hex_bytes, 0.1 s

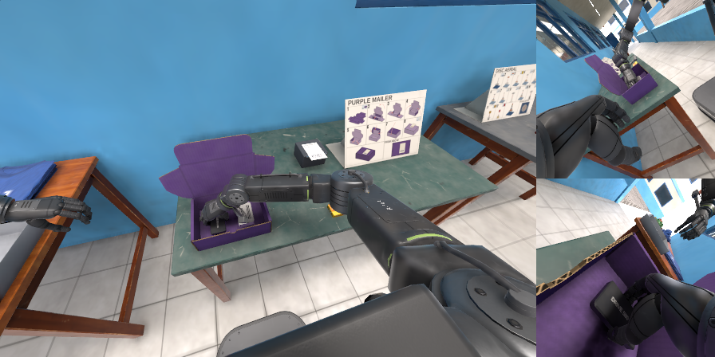R -180 574 320, -5 98 20, -96 0 -27, 47, tips 13 9 105, 17 68 105, 4 68 105, -10 65 102, -23 63 92. L -519 442 234, 19 98 8, -89 21 -40, 40, tips 12 -13 104, 18 -66 105, 4 -66 105, -10 -66 102, -23 -68 92. Base. Camera 1373, 0 74 67, 100 0 0

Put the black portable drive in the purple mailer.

80080080080080080096F7FA78680D80084080680083380D8028177FE8008008008008008008008008007FC800800800800800800800800800800800800800800800800800800
